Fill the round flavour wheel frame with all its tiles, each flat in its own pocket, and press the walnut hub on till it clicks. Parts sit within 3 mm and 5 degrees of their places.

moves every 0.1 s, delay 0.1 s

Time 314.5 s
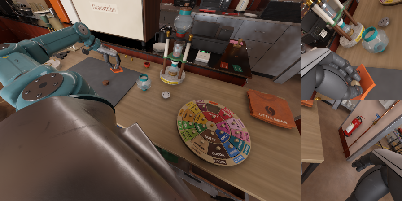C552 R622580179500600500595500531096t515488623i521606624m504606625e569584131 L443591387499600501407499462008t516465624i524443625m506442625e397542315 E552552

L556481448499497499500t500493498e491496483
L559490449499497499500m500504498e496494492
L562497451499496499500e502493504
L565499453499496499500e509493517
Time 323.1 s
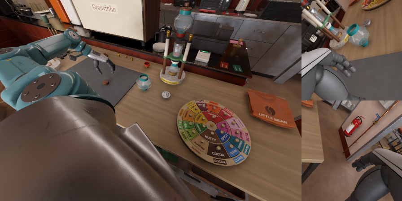C552 R622580179500600500595500532096t515488623i521606624m504606625e569584131 L424602386502600500402501480058t515490625i524417626m507416626e397544314 E552552

L476536509501503502500
L488526505
L495517503
L499509501500501501500
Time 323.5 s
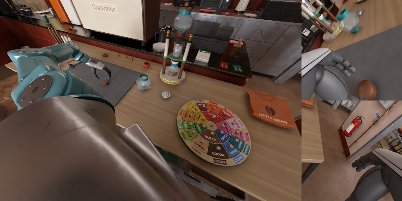C552 R622580179500600500595500532096t515488623i521606624m504606625e569584131 L415615390501600500401501484058t515490625i524417626m507416626e403548323 E552552

hold
hold
hold
L500503501t500495500i500505500m500505500
L500507501
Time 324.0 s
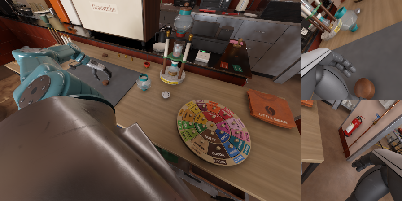C552 R622580179500600500595500532096t515488623i521606624m504606625e569584131 L415617390500600500401500485058t515489625i524417626m507417626e405548325 E552552

L500511500t500495500m500506500
L501513500t500496500i500505500m500506500
L500513500t500496500i500505500m500506500e504511501
L500512500t500496500i500506500m500506500
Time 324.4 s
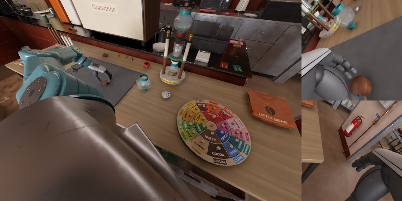C552 R622580179500600500595500532096t515488623i521606624m504606625e569584131 L415621390500600500401500485045t515484625i524423626m507424626e406550326 E552552

L500508500t500496500i500506500m500506500
Lt500501500i500506500m500501500
Lt500492499i500504499m500504499
Lt502476494i499509497m499510496
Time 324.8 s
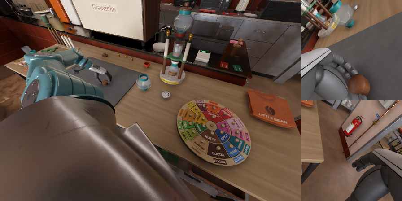C552 R622580179500600500595500532096t515488623i521606624m504606625e569584131 L415624390500600500401500485040t515484625i524429626m507428626e407553326 E552552

Lt503462487i498515495m499516493
Lt504461486i497518495m499518493
L500499500t504461486i497520494m499519492
L500495500t504462486
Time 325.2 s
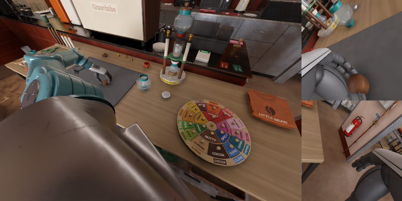C552 R622580179500600500595500532096t515488623i521606624m504606625e569584131 L415624390500600500401500485036t516479624i524428625m506429625e407553326 E552552

L500490500m500519493
L500482500t503462486
L500476500
L500473500
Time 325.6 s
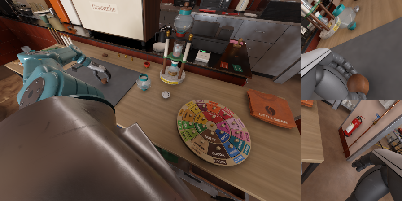C552 R622580179500600500595500532096t515488623i521606624m504606625e569584131 L415618390500600500401500485036t516479624i524428625m506429625e406551325 E552552

L500474499
L500479500
L500486500
L500493500
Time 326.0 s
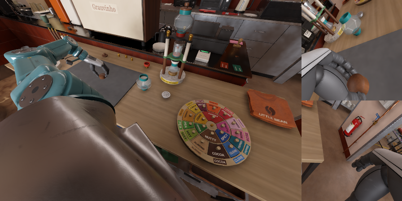C552 R622580179500600500595500532096t515488623i521606624m504606625e569584131 L415608390500600500401500485036t516479624i524428625m506429625e403547323 E552552

hold
hold
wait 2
B500501501
B498503508
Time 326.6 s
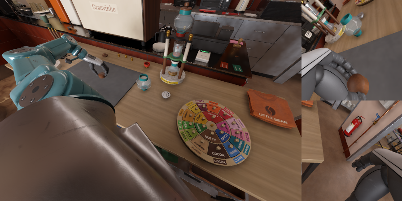C552 R622580179500600500595500532096t515488623i521606624m504606625e569584131 L415607390500600500401500485036t516479624i524428625m506429625e402547322 E552552

B497507516
B497508518
hold
hold
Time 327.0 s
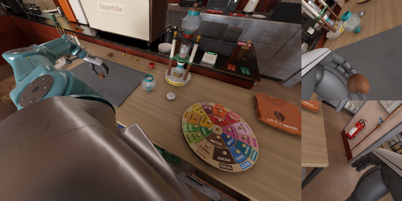C552 R622580179500600500595500532096t515488623i521606624m504606625e570584130 L415608390500600500401500485036t516479624i524428625m506429625e404547322 E552552

hold
hold
hold
hold
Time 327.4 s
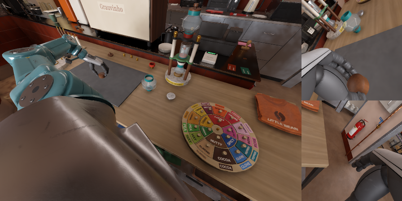C552 R622580179500600500595500532096t515488623i521606624m504606625e569584131 L415607390500600500401500485036t516479624i524428625m506429625e403547322 E552552

hold
L502499498
L505500495500501500500
L513500487500503500500t502462486
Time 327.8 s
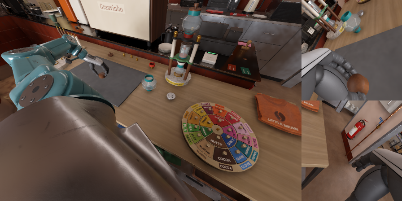C552 R622580179500600500595500532096t515488623i521606624m504606625e569584131 L415607389500600500401500485036t516479624i524428625m506429625e402547322 E552552

L524499477500505500500
L536499466500508500500
L545500458500510500500
L552500454500511500500
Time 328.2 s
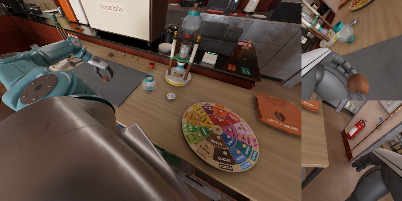C552 R622580179500600500595500531096t515488623i521606624m504606625e569584131 L427607378499600500400499494036t515479624i524428625m506429625e396547313 E552552

L556500453500511499500
L558500453499512499500e495500489
L559500454499512499500
L560500456499512499500
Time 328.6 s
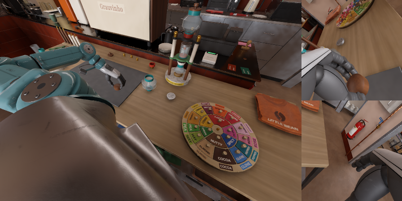C552 R622580179500600500595500531096t515488623i521606624m504606625e569583131 L450607359499600500401499511036t515479624i524428625m506429625e392546305 E552552

L561500457499512499500
L562501459499512499500e513497527
L564501461500512499500e520499536
L565500462500513499500
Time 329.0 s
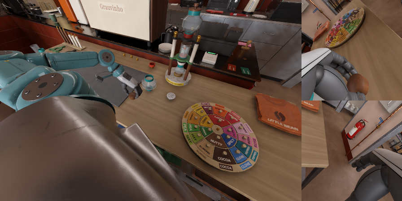C552 R622580179500600500595500532096t515488623i521606624m504606625e569584131 L476608341499600500404499528036t515479624i524428625m506429625e395544311 E552552

L565500463500513499500
L566500465499512500500
L567500467499512500500
L569500469500512499500
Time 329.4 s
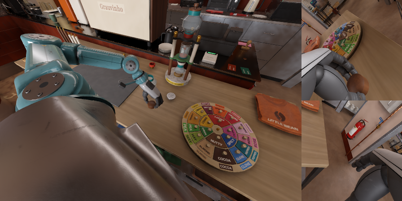C552 R622580179500600500595500531096t515488623i521606624m504606625e569584131 L504607325499600500410499545036t515479624i524428625m506429625e412541332 E552552

L569501471500512499500e583491539
L570501473500512499500e588491528
L571500475500512499500e589494516
L572500476500511499500e587497505
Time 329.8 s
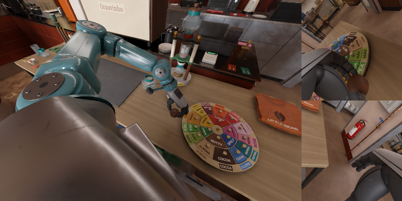C552 R622580179500600500595500531096t515488623i521606624m504606625e569584131 L533608313499600500420499560036t514479624i524429625m506429625e446538349 E552552

L572500477500511500500
L573500480501512500500
L572501482500512499500
L566506484500510499500
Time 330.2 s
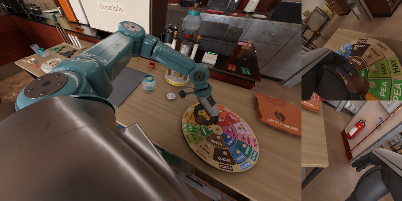C552 R622580179500600500595500531096t515488623i521606624m504606625e569584131 L563608304499600500431499573036t514479624i524429625m506429625e481538348 E552552

L556511487500508499500
L541515491500506499500e539515475
L526516495500504499500
L513514499501502499500
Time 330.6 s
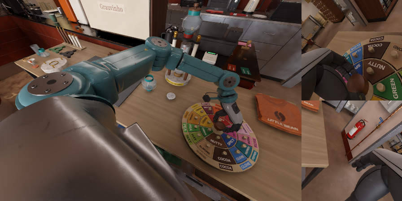C552 R622580179500600500595500531096t515488623i521606624m504606625e569584131 L583613298499600499440500580036t514479624i524429625m506429625e503546337 E552552

L505510500
L502505500
hold
hold
